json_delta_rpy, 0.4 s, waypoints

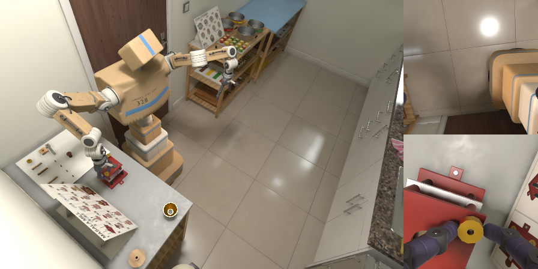R 256 -477 145, 0 0 -100, 37 -93 0, 23, tips 0 -20 146, 0 19 147. L 385 414 254, 0 0 -100, 0 -100 0, 126, tips 0 75 146, 0 -74 147. Base. Camera 933 -660 1305, -32 52 -79, 77 63 10

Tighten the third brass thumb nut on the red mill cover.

{"right": {"position": {"x": 0.2, "y": 0.5, "z": 0.3}, "rotation": {"roll": 0.0, "pitch": 0.2, "yaw": -44.6}, "grip": 0.04, "thumb": {"thumb_x": 0.0, "thumb_y": 9.7, "thumb_z": -3.5}, "index": {"index_x": 0.0, "index_y": -13.6, "index_z": -4.9}}, "left": {"position": {"x": 0.1, "y": 0.0, "z": 0.0}, "rotation": {"roll": 0.0, "pitch": 0.1, "yaw": 0.0}}}
